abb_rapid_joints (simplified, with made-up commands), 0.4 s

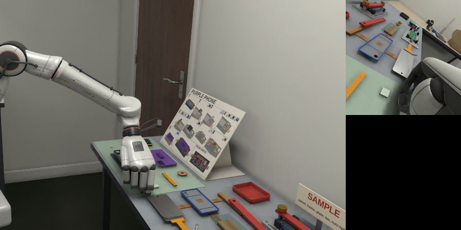R joints 23 22 97 -63 72 86, 553 -353 783, 4 -1 -100, -29 -96 0, 0, tips 25 53 154, 26 79 157, 9 62 99, -14 57 89, -30 56 80. Torso joints 308. Base. Camera -102 -1286 1395, 61 75 -28, 79 -61 8
MoveAbsJ [23.4,22.1,97.4,-62.5,72.2,85.9], v10, fine, tool0;
g_MoveTo 0.0;
Set_thumb [24.5,53.4,154.4];
Set_index [25.9,79.0,156.5];
Set_middle [9.3,61.8,99.4];
Set_ring [-14.0,57.1,88.9];
Set_little [-30.0,56.2,79.8];
Set_torso [307.8];
Set_base [0.0,0.0,0.0];

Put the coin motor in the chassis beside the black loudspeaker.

MoveAbsJ [23.5,21.1,96.3,-62.4,74.0,83.7], v50, fine, tool0;
Set_thumb [24.5,55.3,153.4];
Set_index [26.2,77.2,155.3];
Set_middle [9.3,62.8,95.4];
Set_ring [-13.9,58.5,84.9];
Set_little [-29.4,57.0,77.2];
Set_base [-0.1,0.1,0.0];
